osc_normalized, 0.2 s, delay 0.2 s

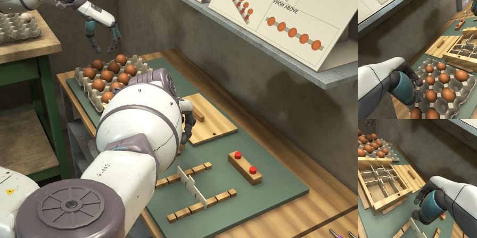R 729 -234 137, 2 0 -100, 92 39 2, 19, tips 21 38 153, 30 78 154, 6 78 155. L 781 292 174, 0 0 -100, -89 46 0, 19, tips 21 -39 153, 29 -78 155, 5 -78 154. Base. Camera 258 -919 801, 47 66 -58, 83 -56 2

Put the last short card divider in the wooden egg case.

[0.000, -0.145, 0.001, 0.011, -0.001, -0.214, 0.67, 0.000, 0.000, 0.000, 0.000, 0.000, 0.000, 0.000, 0.000, 0.000, 0.000, 0.000, 0.000, 0.000, 0.000, 0.000, 0.68, 0.000, 0.000, 0.000, 0.000, 0.000, 0.000, 0.000, 0.000, 0.000, 0.000, 0.000, 0.000]
